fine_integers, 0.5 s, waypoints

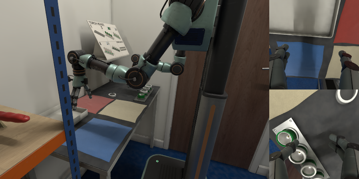R 414 -242 826, 4 9 -100, 88 -47 0, 80, tips 0 -49 145, 12 47 147, -12 48 147. L 544 238 880, 0 0 -100, 0 -100 0, 126, tips 0 75 145, 12 -74 147, -12 -74 147. Base. Camera 58 830 1216, 29 -89 -34, -95 -32 3
41394,-24218,82568,-26446,-15958,-1270,7955,0,-4909,14537,1152,4735,14674,-1152,4777,14666,54397,23770,88031,-31405,0,30,12610,0,7515,14544,1151,-7409,14652,-1152,-7409,14652,0,0,0

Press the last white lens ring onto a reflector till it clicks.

50423,-19699,81195,-30016,-7480,-3449,8051,0,-4945,14526,1152,4748,14667,-1151,4819,14658,54394,23751,88028,-31408,0,20,12610,0,7516,14544,1151,-7410,14652,-1151,-7410,14652,0,0,0
